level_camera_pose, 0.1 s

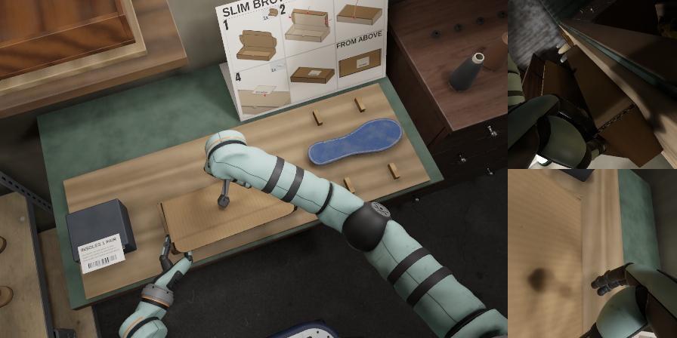R -53 901 337, 43 90 -3, -79 39 47, 81, tips 12 -8 104, 18 86 105, 3 86 105. L -185 921 206, -34 17 93, -93 7 -35, 0, tips 13 -36 102, 18 -45 103, 4 -48 105. Base. Camera 993, 0 93 37, 100 0 0
R487725334543590497421539547081t500500500i500500500m500500500 L454730301466517593407507465000t500500500i500500500m500500500 B500500500

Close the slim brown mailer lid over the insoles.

R487730334543590496421539548081t500500501i500500501 L454731302466517592407506465000t509478487i498517491m500502499
